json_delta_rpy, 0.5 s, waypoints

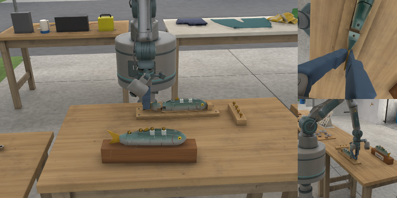R 481 75 46, 0 -1 -100, 98 18 0, 2. Base. Camera 1603 261 631, -89 -14 -44, -14 99 -2

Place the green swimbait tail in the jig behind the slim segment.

{"arm": {"position": {"x": -1.0, "y": 9.4, "z": -7.3}, "rotation": {"roll": 0.3, "pitch": 0.3, "yaw": 0.5}, "grip": 0.00}, "base": {"forward": 0.0, "left": 0.1, "turn_left": 0.0}}
